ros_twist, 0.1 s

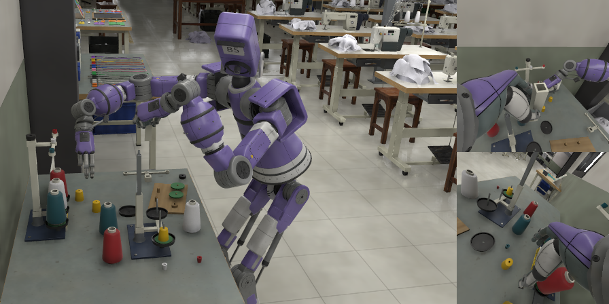R 611 -181 167, 1 -1 -100, 32 95 0, 88, tips 15 -4 124, 24 98 125, 6 98 125, -10 40 66. L 489 64 405, -22 -57 -79, -93 36 0, 17, tips 15 -29 124, 23 -60 126, 6 -61 125, -10 -43 55. Base. Camera 1189 1596 985, -52 -77 -37, -84 53 6

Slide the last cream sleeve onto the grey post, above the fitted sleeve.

right_twist: {linear: {x: 0.000, y: 0.000, z: 0.000}, angular: {x: 0.00, y: 0.00, z: 0.00}}
right_gripper: {position: 0.088}
right_thumb: {thumb_x: 0.000, thumb_y: 0.000, thumb_z: 0.000}
right_index: {index_x: 0.000, index_y: 0.000, index_z: 0.000}
right_middle: {middle_x: 0.000, middle_y: 0.000, middle_z: 0.000}
right_ring: {ring_x: 0.000, ring_y: 0.000, ring_z: 0.000}
left_twist: {linear: {x: 0.145, y: 0.175, z: 0.015}, angular: {x: -0.01, y: 0.01, z: 0.10}}
left_gripper: {position: 0.002}
left_thumb: {thumb_x: 0.000, thumb_y: 0.000, thumb_z: 0.000}
left_index: {index_x: 0.000, index_y: 0.000, index_z: 0.000}
left_middle: {middle_x: 0.000, middle_y: 0.000, middle_z: 0.000}
left_ring: {ring_x: 0.000, ring_y: 0.000, ring_z: 0.000}
cmd_vel: {linear: {x: 0.000, y: 0.000}, angular: {z: 0.00}}
